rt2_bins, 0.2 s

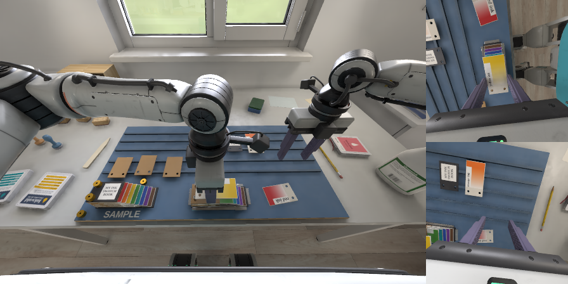R 417 -256 87, 0 0 -100, 1 -100 0, 66. L 311 5 87, 0 0 -100, -100 -1 0, 57. Base. Head 0 49. Camera 148 0 456, 66 0 -75, 0 -100 0

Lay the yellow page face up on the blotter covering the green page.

0 128 128 128 128 128 128 123 128 133 128 128 128 128 149 128 128 128 128 128
